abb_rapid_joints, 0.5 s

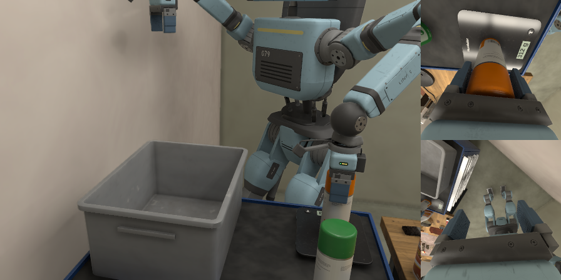R joints 126 4 -114 67 -49 88 -125, 637 21 490, 0 0 -100, 0 -100 0, 94. L joints -30 115 -6 97 112 -51 -43, 472 656 148, 0 0 -100, -74 -67 0, 70. Torso joints 467. Camera 1121 1170 546, -47 -81 -34, -87 50 1
T_ROB_R: MoveAbsJ [126.4,4.0,-113.9,67.4,-48.9,87.8,-125.4], vmax, fine, tool0;
T_ROB_R: g_MoveTo 94.0;
T_ROB_L: MoveAbsJ [-29.9,115.2,-6.4,97.4,112.1,-51.3,-42.9], vmax, fine, tool0;
T_ROB_L: g_MoveTo 70.0;
Set_torso [466.6];

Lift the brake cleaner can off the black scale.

T_ROB_L: g_MoveTo 59.5;
